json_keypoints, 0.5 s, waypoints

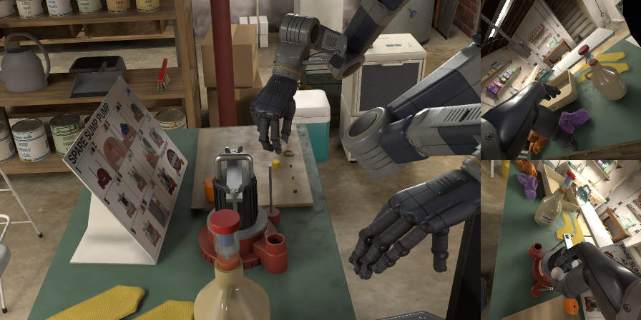R 420 -69 222, -1 0 -100, 73 69 0, 21, tips 15 26 124, 24 63 126, 6 62 125, -10 43 56, -22 42 51. L 389 427 311, 26 9 -96, -96 1 -26, 96, tips 15 12 123, 21 -106 124, 4 -106 125, -13 -107 122, -28 -104 102. Base. Camera 670 916 789, -14 -85 -51, -98 19 -5
{"right": {"points": [420.7, -68.4, 342.0, 404.9, -82.8, 222.1, 435.0, -54.3, 221.9], "thumb": [14.9, 26.0, 124.5], "index": [24.4, 62.9, 125.8], "middle": [6.1, 61.9, 125.3], "ring": [-9.9, 42.9, 56.2], "little": [-21.7, 41.8, 51.3]}, "left": {"points": [357.4, 417.2, 426.7, 333.2, 428.3, 296.1, 445.1, 426.6, 326.7], "thumb": [15.1, 12.0, 123.1], "index": [21.1, -105.7, 124.2], "middle": [4.0, -106.2, 125.3], "ring": [-12.5, -106.9, 121.5], "little": [-28.1, -104.4, 102.2]}, "base": [0.0, 0.0, 0.000]}

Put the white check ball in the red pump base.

{"right": {"points": [449.4, 27.8, 352.0, 436.5, 22.5, 232.0, 461.8, 32.8, 232.0], "thumb": [15.7, 35.6, 122.5], "index": [22.5, 57.0, 124.2], "middle": [6.0, 58.9, 124.3], "ring": [-10.0, 43.1, 55.8], "little": [-21.3, 41.7, 51.5]}, "left": {"points": [357.4, 417.4, 427.1, 333.0, 427.7, 296.4, 444.9, 426.2, 326.9]}, "base": [0.2, 0.2, 0.000]}
